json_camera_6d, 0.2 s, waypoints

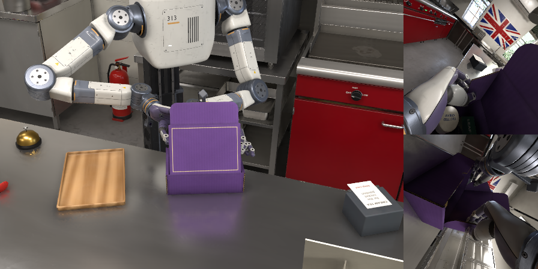R -96 19 1472, 2 72 -70, 100 -3 0, 0, tips 14 39 124, 23 51 125, 4 52 125, -13 52 122, -28 51 110. L 108 46 1493, 16 70 -69, -98 4 -18, 0, tips 16 -41 123, 22 -54 123, 2 -54 122, -13 -105 121, -25 -95 106. Camera 921, 1 -86 -52
{"right": {"position": [-0.096, 0.019, 1.472], "rotation": [0.027, 0.696, 0.717, 0.999, -0.035, -0.004], "gripper": 0.000, "thumb": [0.014, 0.039, 0.124], "index": [0.023, 0.051, 0.125], "middle": [0.004, 0.052, 0.125], "ring": [-0.013, 0.052, 0.122], "little": [-0.028, 0.051, 0.110]}, "left": {"position": [0.108, 0.046, 1.493], "rotation": [0.097, -0.710, -0.698, -0.982, 0.044, -0.182], "gripper": 0.000, "thumb": [0.016, -0.041, 0.123], "index": [0.022, -0.054, 0.123], "middle": [0.002, -0.054, 0.122], "ring": [-0.013, -0.105, 0.121], "little": [-0.025, -0.095, 0.106]}}

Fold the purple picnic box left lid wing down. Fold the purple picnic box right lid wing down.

{"right": {"position": [-0.098, 0.030, 1.485], "rotation": [0.019, 0.764, 0.645, 0.999, -0.040, 0.017], "gripper": 0.000, "thumb": [0.019, 0.070, 0.110], "index": [0.020, 0.039, 0.119], "middle": [0.004, 0.048, 0.123], "ring": [-0.012, 0.045, 0.118], "little": [-0.025, 0.048, 0.108]}, "left": {"position": [0.111, 0.056, 1.501], "rotation": [0.056, -0.782, -0.621, -0.991, 0.034, -0.132], "gripper": 0.000, "thumb": [0.020, -0.065, 0.113], "index": [0.020, -0.044, 0.118], "middle": [0.004, -0.047, 0.119], "ring": [-0.013, -0.107, 0.121], "little": [-0.026, -0.097, 0.106]}}
